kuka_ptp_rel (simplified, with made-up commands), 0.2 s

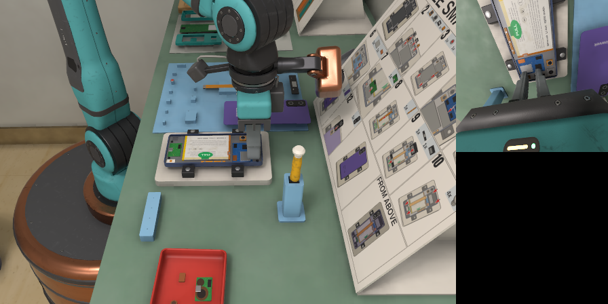R joints 23 -11 117 -1 72 -43, 503 -189 898, 2 -3 -100, -35 94 -3, 16. Camera 679 -702 1364, -30 69 -66, 93 37 -3

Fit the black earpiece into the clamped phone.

PTP_REL {A1 -0.11, A2 -0.68, A3 -0.91, A4 0.01, A5 1.57, A6 0.07}
GRIP(15.8)
